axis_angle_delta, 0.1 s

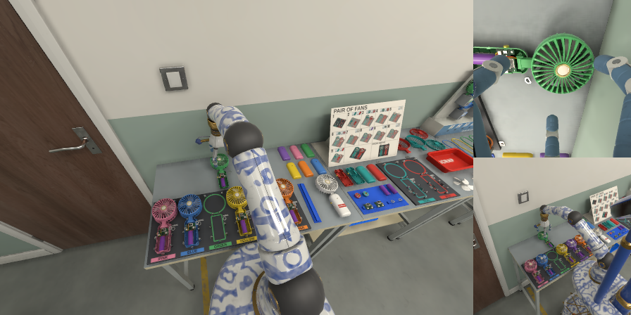R 669 84 82, 0 -1 -100, 88 -47 1, 107, tips 0 -62 147, 53 30 147, -53 31 147. Base. Camera 41 135 731, 67 -14 -73, -20 -98 0

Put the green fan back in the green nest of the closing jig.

position: 0.4 0.1 -0.2; rotation: 0.00 0.01 1.00 8.5; gripper: 10.7; thumb: 0.0 0.0 0.0; index: 0.0 0.0 0.0; middle: 0.0 0.0 0.0
base: 0.0 0.0 0.0
